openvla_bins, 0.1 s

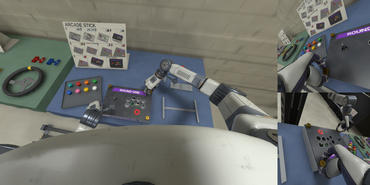R 89 -10 744, -1 47 88, -85 47 -25, 21, tips 15 30 124, 24 64 126, 6 67 126, -10 40 62, -21 39 56. L -248 121 673, 1 47 88, 47 78 -42, 23, tips 15 -28 124, 23 -66 125, 6 -65 125, -10 -40 64, -21 -39 58. Base. Head -3 62. Camera 728, 0 -47 -88

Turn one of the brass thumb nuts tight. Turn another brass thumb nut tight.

128 128 128 129 132 136 42 128 128 128 128 128 128 128 126 128 128 128 128 128 128 128 128 128 128 129 133 137 47 128 130 128 128 129 128 128 129 128 128 128 128 128 128 128 128 128 128 128 128
